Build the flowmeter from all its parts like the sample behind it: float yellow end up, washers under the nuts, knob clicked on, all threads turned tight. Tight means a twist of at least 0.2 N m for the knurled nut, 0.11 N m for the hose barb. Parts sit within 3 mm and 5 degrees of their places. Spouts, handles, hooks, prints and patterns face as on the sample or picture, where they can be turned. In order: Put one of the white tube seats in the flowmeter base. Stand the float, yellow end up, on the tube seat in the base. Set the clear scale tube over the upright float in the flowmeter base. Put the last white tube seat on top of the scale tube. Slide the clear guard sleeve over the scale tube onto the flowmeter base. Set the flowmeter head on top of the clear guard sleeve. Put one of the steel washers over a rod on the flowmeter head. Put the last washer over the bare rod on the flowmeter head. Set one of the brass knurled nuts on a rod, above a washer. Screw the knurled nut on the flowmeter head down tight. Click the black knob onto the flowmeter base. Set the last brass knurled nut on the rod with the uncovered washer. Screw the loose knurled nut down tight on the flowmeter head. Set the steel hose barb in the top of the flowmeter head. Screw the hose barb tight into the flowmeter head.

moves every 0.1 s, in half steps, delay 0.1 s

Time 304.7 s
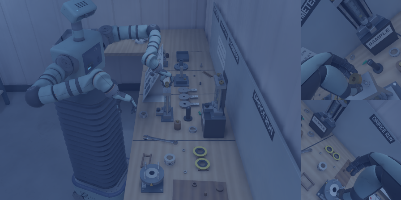C535 R465696507500600500600500496040t512513604i520565605m505566605e371667498 L515728612500600500401500484019t513477604i521445606m505446605e497668682

hold
hold
L498502501
L497506499498500501500
L497512499
L498516501
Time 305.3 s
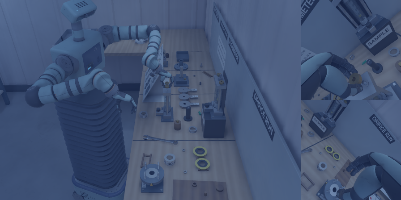C535 R465696507500600500600500497040t512513604i520565605m505566605e371667498 L515729612500600500401500484019t513477604i521445606m505446605e497669681

L499514503
L499512503
L498510501
L498508501
hold
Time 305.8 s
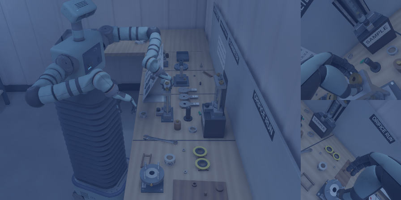C535 R465696507500600500600500497040t512513604i520565605m505566605e371667498 L516733611500600500401500484019t513477604i521445606m505446605e497671681

hold
hold
L499500503500542500500t500488497i498507498
L499500503500586500500t500487496
L499500505498600501500t500486496i498507498m500506498
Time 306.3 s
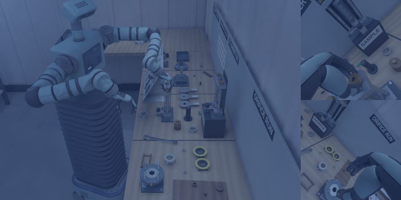C535 R465696506500600500600500497040t512513604i520565605m505566605e371667498 L516734611500600500400500505018t513477604i521446606m505446605e497673684

L498500504497602499500e488512579
L499500503499602498500t500487496i499508497
L499500503500602500500
L497500502498602501500
L498500501498602501500
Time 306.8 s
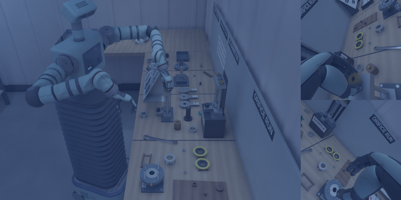C535 R465696507500600500600500496040t512513604i520565605m505566605e371667498 L516734611500600501447499585018t512476604i521445605m505446605e494676702

L499500503497602499500
L499498503497602499500
L498498501498602501500
L497500502498602501500
L497500502498602501500
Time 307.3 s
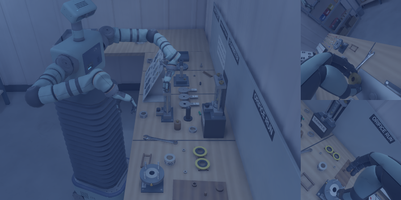C535 R465696507500600500600500496040t512513604i520565605m505566605e371667498 L516734611500600500540500592018t512476604i521445605m505446605e495682698

L497498502500602500500
L497498502499602498500
L495498503499596498500
L495498503502560499500e491504429
L497498502502522499500
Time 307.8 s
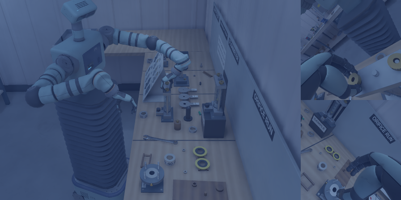C535 R466696507500600500600500496040t512513604i520565605m505566605e371667498 L516734611500600499597500526018t512477604i521446605m505447605e495684673

hold
hold
L498498504500498500500t501489498i498505499m500504499
L498496504500496500500t500496500i499502500m500501500
L498496504500492500500t500501500i500499500m500499500
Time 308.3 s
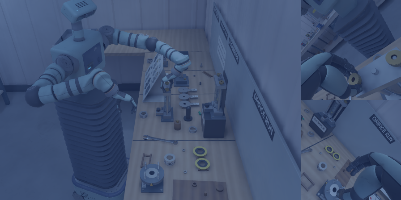C535 R465696507500600500600500497040t512513604i520565605m505566605e370667498 L516734611500600499597500523019t512478604i520446605m505447605e495685670

L498496504500482500500i501499500m500499500
L498496504500450500500t500502500i501498500m500498500
L499496505500416500500t501502500i500497500m500497500
L499496505500400500500t501502500i500497500m500497500
L499496505498398501500e494498594
